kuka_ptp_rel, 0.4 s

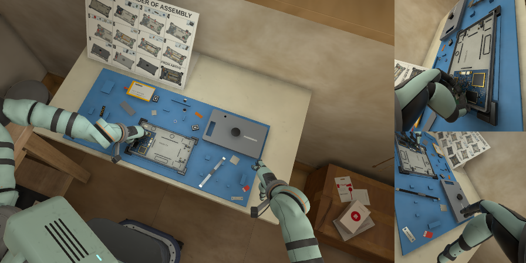R joints 75 108 -62 119 121 -55 15, 467 -345 123, 0 0 -100, 87 50 -1, 81, tips 13 -10 103, 18 89 104, 3 90 105. L joints 97 61 -89 122 78 -66 72, 481 95 14, 0 14 -99, -79 61 9, 0, tips 15 -30 89, 16 -49 90, 5 -37 61. Torso joints 194. Base. Camera 223 -205 996, 35 10 -93, 36 -93 3

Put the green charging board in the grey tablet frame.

R: PTP_REL {A1 -0.01, A2 0.10, A3 0.00, A4 0.08, A5 0.02, A6 0.06, A7 -0.03}
L: PTP_REL {A1 0.67, A2 0.31, A3 0.22, A4 0.16, A5 1.02, A6 -0.26, A7 -0.25}
L: GRIP(0.1)
L: SET_thumb({thumb_x -0.3, thumb_y -2.9, thumb_z -0.8})
L: SET_index({index_x 0.4, index_y 2.4, index_z -0.1})
L: SET_middle({middle_x 0.1, middle_y -0.1, middle_z -2.2})
